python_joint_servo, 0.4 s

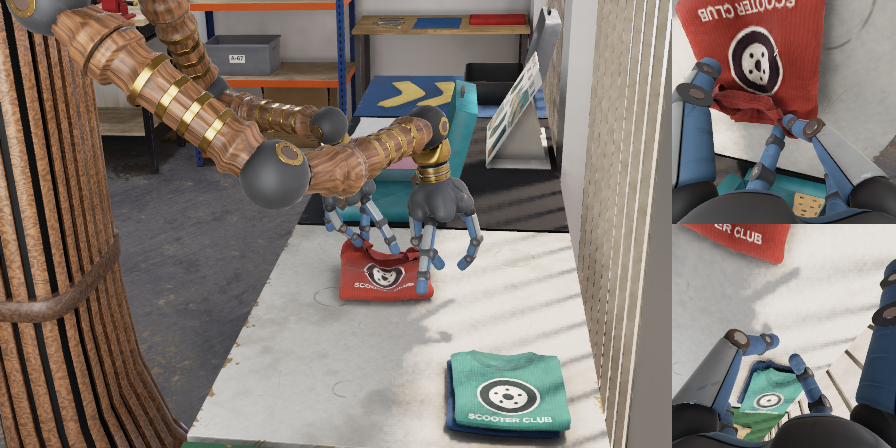R joints 18 53 -85 83 44 -85 83, 707 39 144, 17 0 -98, 93 -33 16, 26, tips 0 -23 179, 146 0 158, 0 23 178, -146 0 157. L joints 92 40 -122 119 20 -89 86, 500 293 82, 21 11 -97, -67 -71 -22, 0, tips 0 10 182, 116 0 177, 0 -8 183, -115 0 177. Torso joints 539. Base. Camera 716 -1584 911, -13 91 -39, 99 13 -3
right.servo_j([0.315, 0.926, -1.475, 1.440, 0.761, -1.487, 1.440])
right.gripper.move(0.026)
right.move_thumb(0.000, -0.023, 0.179)
right.move_index(0.146, 0.000, 0.158)
right.move_middle(0.000, 0.023, 0.178)
right.move_ring(-0.146, 0.000, 0.157)
left.servo_j([1.611, 0.690, -2.128, 2.085, 0.354, -1.561, 1.497])
left.gripper.move(0.000)
left.move_thumb(0.000, 0.010, 0.182)
left.move_index(0.116, 0.000, 0.177)
left.move_middle(0.000, -0.008, 0.183)
left.move_ring(-0.115, 0.000, 0.177)
torso.move(0.539)
base.move(0.000, 0.000, 0.000)

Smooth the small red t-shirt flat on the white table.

right.gripper.move(0.027)
right.move_index(0.145, 0.000, 0.158)
left.servo_j([1.632, 0.656, -2.069, 2.039, 0.376, -1.617, 1.551])
left.move_thumb(0.000, -0.028, 0.153)
left.move_middle(0.000, 0.046, 0.138)
